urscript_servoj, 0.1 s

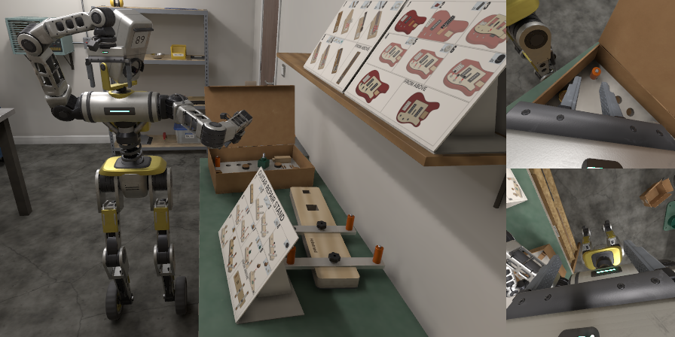R joints 157 6 -104 76 -25 103 -111, 278 22 512, 0 0 -100, 0 -100 0, 110. L joints 83 25 101 129 -117 -73 71, -41 421 155, -47 -41 -78, -64 77 -2, 34. Torso joints 474. Base. Camera 1561 329 783, -90 13 -42, 13 99 4
servoj([2.7331, 0.1075, -1.8088, 1.3295, -0.4321, 1.7913, -1.9308]) # right
rq_move(0) # right
servoj([1.4537, 0.4360, 1.7633, 2.2532, -2.0346, -1.2784, 1.2350]) # left
rq_move(177) # left
set_torso([0.474])
set_base([0.000, 0.000, 0.0000])

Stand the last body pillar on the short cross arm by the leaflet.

servoj([1.3922, 0.5932, 1.8801, 2.2244, -1.9813, -1.2319, 1.2527]) # left
